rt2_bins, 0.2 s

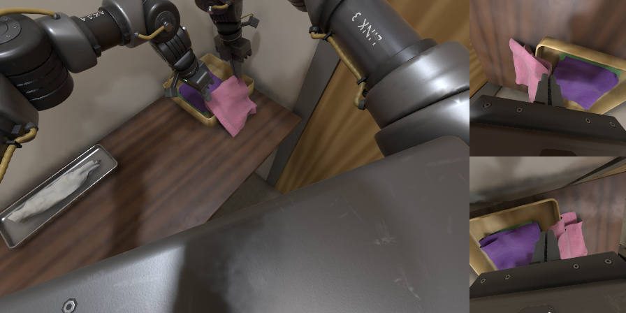R 654 -226 108, -8 -13 -99, -87 -47 13, 2. L 586 -97 108, 1 -30 -95, 87 47 -13, 3. Base. Camera 110 -21 605, 43 -16 -89, -34 -94 0

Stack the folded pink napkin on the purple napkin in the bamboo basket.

0 138 134 122 134 119 128 248 138 134 122 135 118 128 246 128 128 128
